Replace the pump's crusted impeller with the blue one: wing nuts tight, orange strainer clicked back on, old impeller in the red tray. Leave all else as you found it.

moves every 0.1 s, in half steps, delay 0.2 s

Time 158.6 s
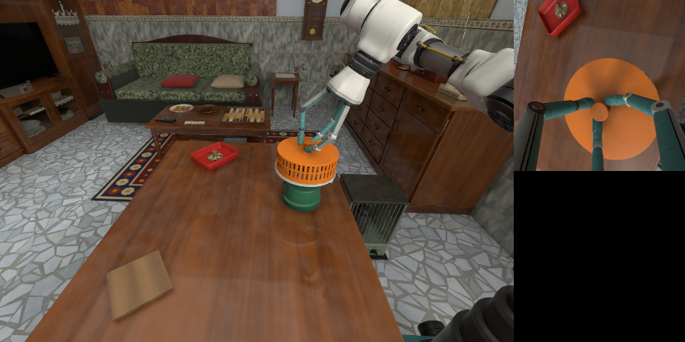C534 R535573385459591511586542471022t500484700i517506698m483506699e615519448

Ri506507501m495505501
Ri505507502m496505501
R503494499t500499500i505507502m497506501
R504474497502500501500i505508502m497506501
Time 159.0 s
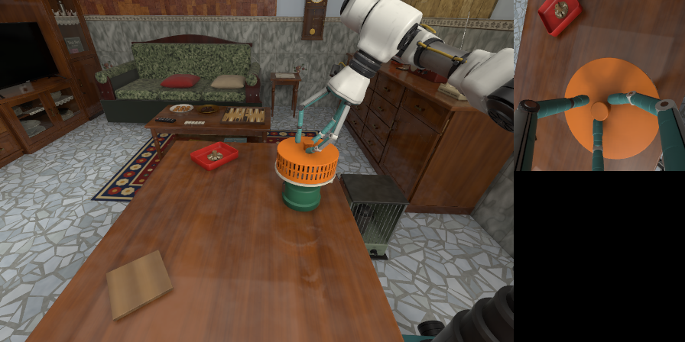C534 R535572385459591511586542471034t500476700i521509698m479509699e615518448

R508450497t500497500i508509502m495506501
R519424498503500504500t500491500i509507500m492504500
R535410501502500505500t500487500i510504500m489505500
R552406503504500506500t500486500i509503500m490505500
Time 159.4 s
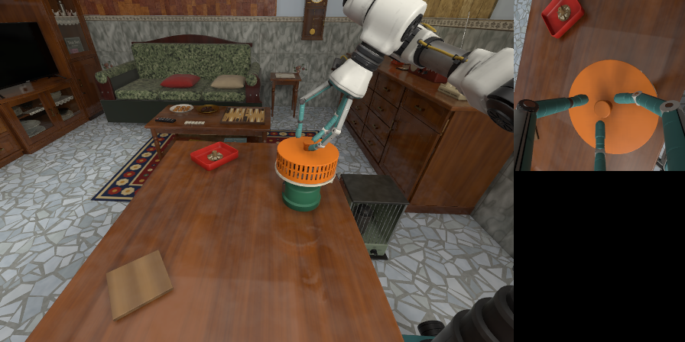C534 R536567385459590512586543471047t500473700i528518700m475516700e615517448

R561404503505500507500i504501500m494503500
R565408503505500507500
R563414504504502506500
R554430504503502504500
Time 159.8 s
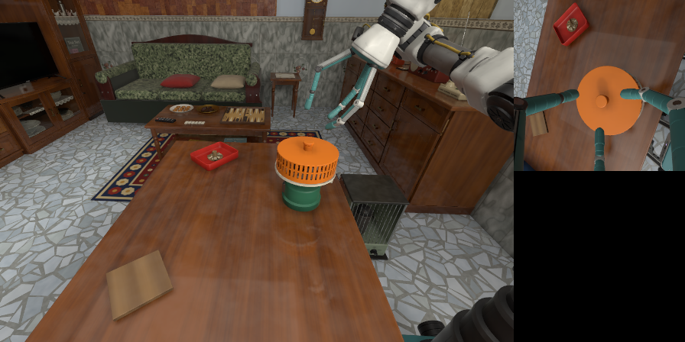C534 R544551386455588514584547473072t500458700i537522700m464521700e618515448

R539448501
R522470500502500501500
hold
hold
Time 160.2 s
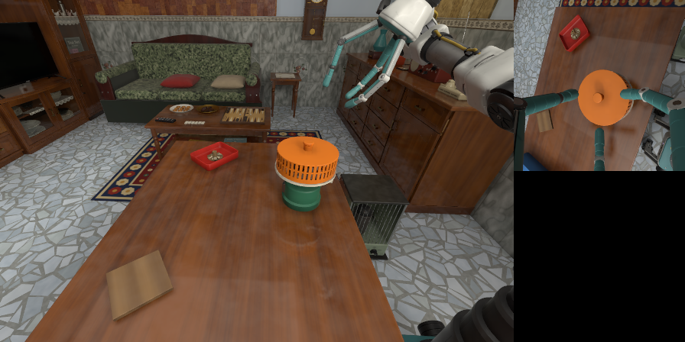C534 R552539387453587515583549473072t500457700i537521700m464521700e620514448

hold
hold
hold
hold
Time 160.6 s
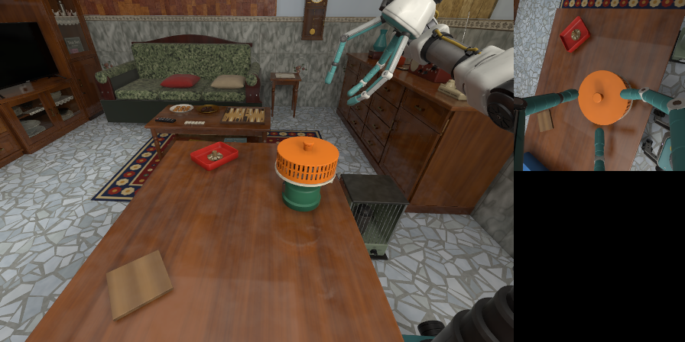C534 R553538388453587515582550473072t500457700i537521700m464521700e620513448

hold
R502498496
hold
hold
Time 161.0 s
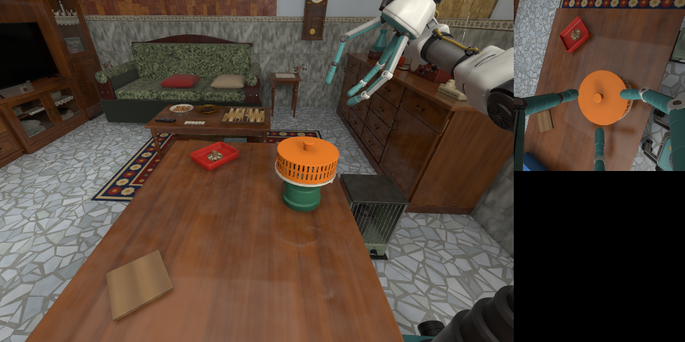C534 R553539388453587515582550473072t500457700i537521700m464521700e620513448

hold
hold
hold
hold
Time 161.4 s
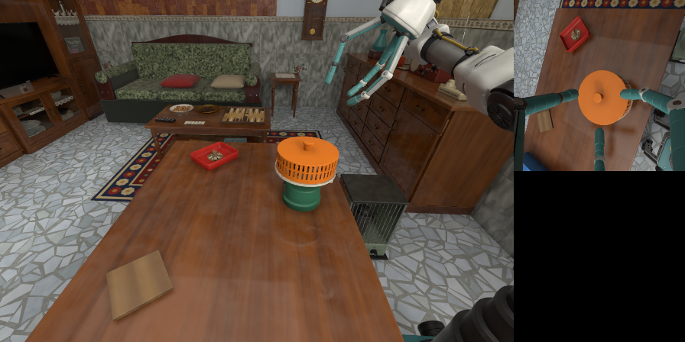C534 R553539388453587515582550473072t500457700i537521700m464521700e620513448

done
